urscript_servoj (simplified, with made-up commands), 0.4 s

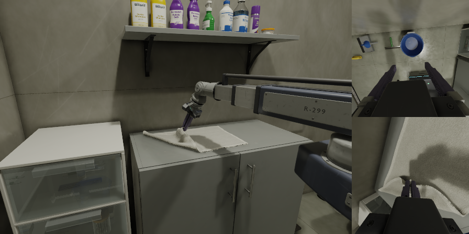R joints 77 80 80 9 -64 76, 231 -809 865, 23 -39 -89, -37 81 -45, 4. L joints 0 163 180 0 -90 0, 793 170 840, 0 0 -100, 0 -100 0, 80. Torso joints 588. Camera 561 53 1182, -30 -92 -27, -95 31 0
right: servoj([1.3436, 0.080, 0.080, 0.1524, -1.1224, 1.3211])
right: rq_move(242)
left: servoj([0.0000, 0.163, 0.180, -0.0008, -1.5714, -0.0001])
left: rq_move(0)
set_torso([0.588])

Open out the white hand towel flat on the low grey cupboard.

right: servoj([1.2091, 0.057, 0.057, 0.1314, -0.9187, 1.3089])
right: rq_move(255)
